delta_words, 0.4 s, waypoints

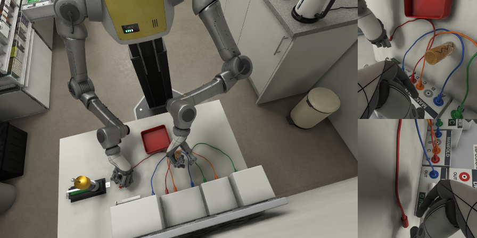R -310 902 121, -32 59 -74, 90 -5 -43, 9, tips 17 33 122, 18 69 123, 7 47 80, -11 44 71. L -3 792 178, 48 53 -70, 85 -48 22, 9, tips 17 -33 122, 18 -70 124, 7 -47 80, -11 -43 71. Base. Camera 1811, -4 90 44, 100 5 0

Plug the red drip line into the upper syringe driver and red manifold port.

R down 24 ccw 2 close 1t500500500i500500500m500500500r500500500 L right 0 open 1t500500500i500500500m500500500r500500500 B500500500
